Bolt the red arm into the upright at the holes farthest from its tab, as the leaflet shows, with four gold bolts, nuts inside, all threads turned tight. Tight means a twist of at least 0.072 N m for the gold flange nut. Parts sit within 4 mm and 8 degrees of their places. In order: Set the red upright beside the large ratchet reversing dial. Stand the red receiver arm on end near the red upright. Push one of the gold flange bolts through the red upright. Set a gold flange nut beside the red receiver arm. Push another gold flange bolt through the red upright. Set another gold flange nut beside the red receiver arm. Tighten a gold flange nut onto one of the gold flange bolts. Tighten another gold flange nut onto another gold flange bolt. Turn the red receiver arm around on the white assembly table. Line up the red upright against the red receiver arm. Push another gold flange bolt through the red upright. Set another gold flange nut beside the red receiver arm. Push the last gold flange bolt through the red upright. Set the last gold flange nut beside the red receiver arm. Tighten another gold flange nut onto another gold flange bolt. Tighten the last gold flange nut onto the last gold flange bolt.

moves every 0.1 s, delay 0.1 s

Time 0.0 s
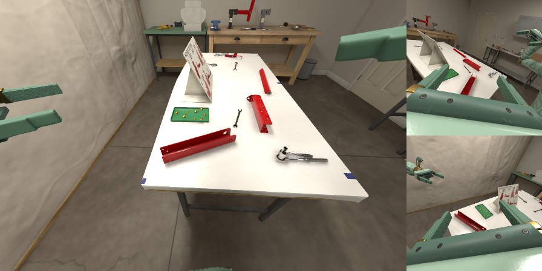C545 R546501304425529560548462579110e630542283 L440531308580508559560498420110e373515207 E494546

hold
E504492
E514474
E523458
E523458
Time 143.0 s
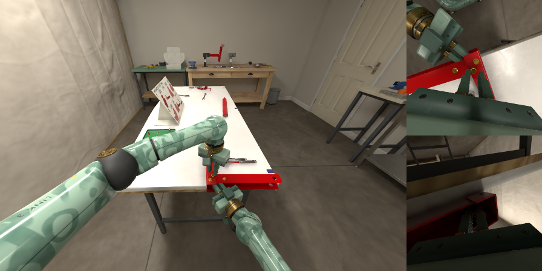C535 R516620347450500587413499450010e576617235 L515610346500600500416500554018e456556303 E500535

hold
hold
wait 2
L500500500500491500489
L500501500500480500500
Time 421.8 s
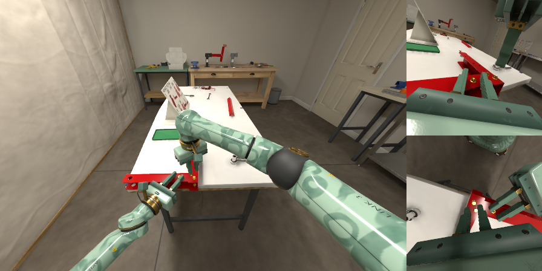C535 R495604342503600497418501443017e554555305 L481611344549502587587496451029e413610237 E500535

hold
L500501499
L500502499
L500502499
L501502500
L501503500
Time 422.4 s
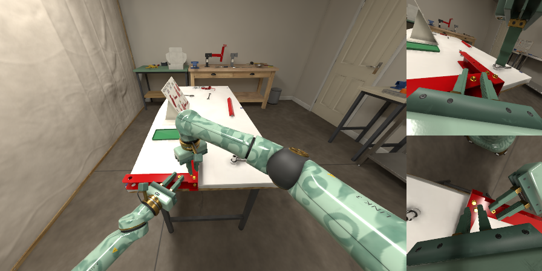C535 R495604342503600497418501443017e554555305 L480612344549502587587496451029e413610237 E500535

L500502499
L500499499
hold
hold
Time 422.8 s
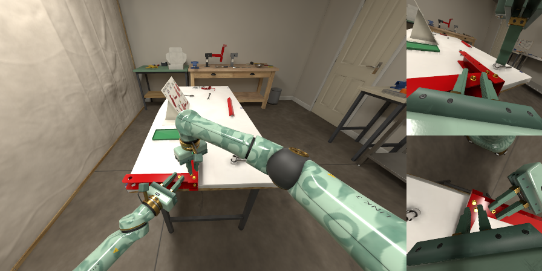C535 R495604342503600497418501443017e554555305 L481612344549502587587497451029e413610237 E500535

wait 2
L500500500
L500499500500501500491
hold
L499498500
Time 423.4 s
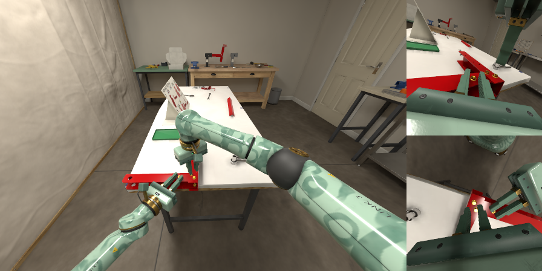C535 R495604342503600497418501443017e554555305 L481612344549502587587496451020e413610237 E500535

L499498500499500500500
hold
L500499500
hold
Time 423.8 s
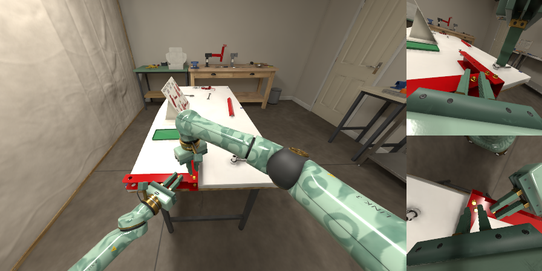C535 R495604342503600497418501443017e554555305 L480612344549503587587496451020e412609238 E500535

hold
L500499500500500500480
hold
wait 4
R500504499 L499496497
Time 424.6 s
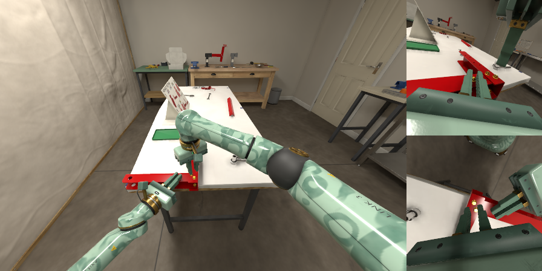C535 R495604342503600497418501443017e554555305 L480612345549503587587496451010e411609238 E500535

R501508499 L497493494
R501509499 L491493484499500498500
R501508499 L486495474497500494500
R500505499 L488498476492500483500
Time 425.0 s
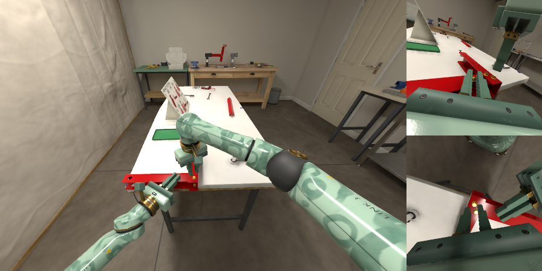C535 R495607342503600497418501443017e554557304 L478610341549503587587494451010e408608235 E500535

L495502483485500472500
L501505491479499464500
L504506496476499458500
L505506498475500456500
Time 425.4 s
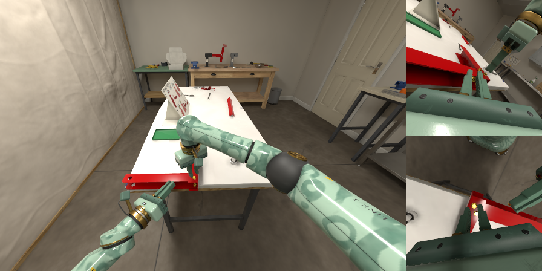C535 R495609342503600497418501443017e554558304 L476610333550502586576452457010e409608225 E500535

L504506498475500457500
L505506498475499457500
L505506498475499457500
L505506499476500457500
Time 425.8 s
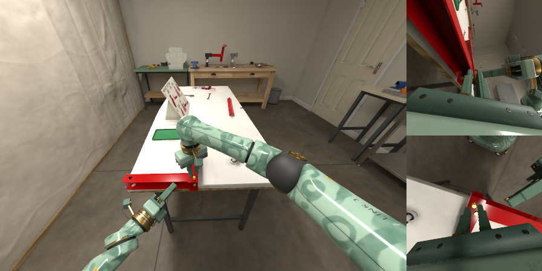C535 R495609342503600497418501443017e554558304 L478613333551500586525404486010e414611222 E500535

L505506499476500457500
L505507498475500457500
L504506498475500457500
L504506498475500457500
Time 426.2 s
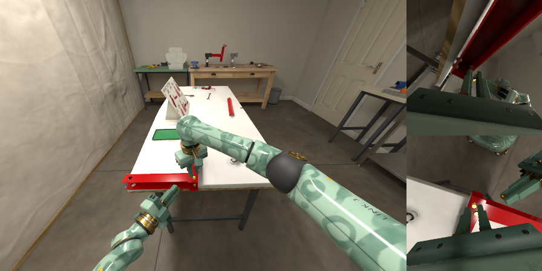C535 R495609342503600497418501443017e554558304 L480616332550499587459412522010e418613221 E500535

L505507498475500458500
L506506499476501459500
L507505500478503462500
L511503502483511472500e463486536
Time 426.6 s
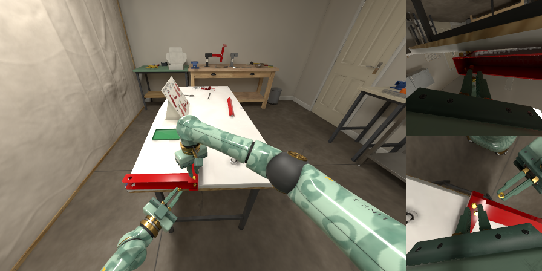C535 R495609342503600497418501443017e554558304 L482619332549499587417469547010e421613221 E500535

L515500504489519483500e440468566
L510501505494519494500e446459570
L505501504498515500500
L502500501500509501500
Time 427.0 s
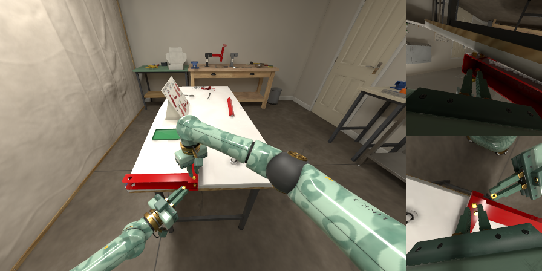C535 R496609342503600497418501443017e555558304 L488620333566498575425505566010e403603242 E500535

hold
L500499499501501501500
hold
hold
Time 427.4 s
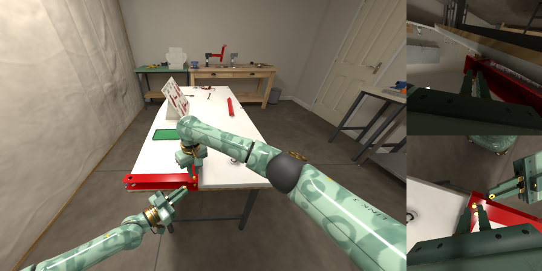C535 R495609342503600497418501443017e554558304 L488621333572498569431504572010e398597250 E500535

L503499502
L506499504
L509500507
L511500510
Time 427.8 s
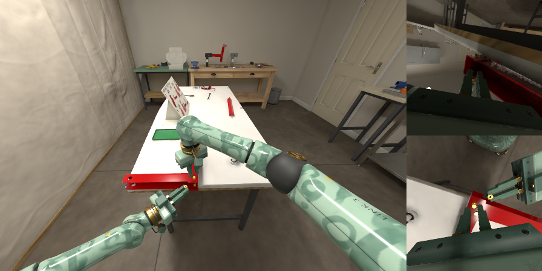C535 R495609342503600497418501443017e554558304 L490620334572498569431504572010e399598251 E500535

L513500511
L513499511
L511499510
L509500508
